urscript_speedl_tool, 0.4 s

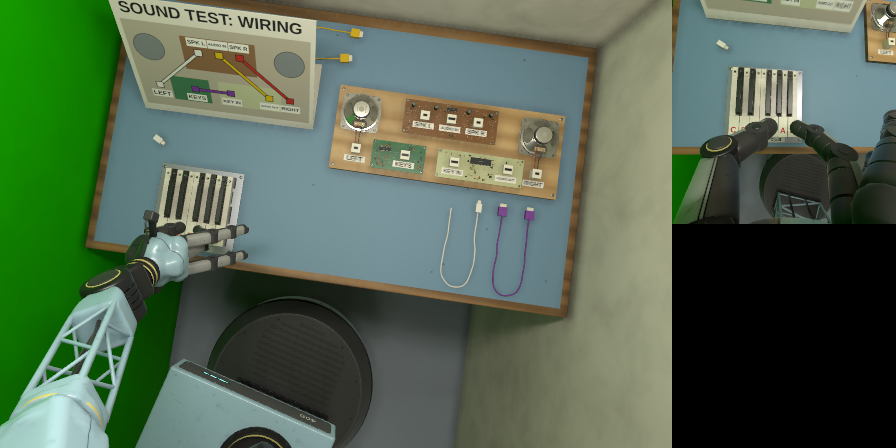R -322 1042 55, 15 88 45, 98 -8 -16, 16, tips 0 -21 176, 30 125 157, 0 18 178, -30 124 157. Base. Camera 1205, -1 100 7, 100 1 0

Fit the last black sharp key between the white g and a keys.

halt
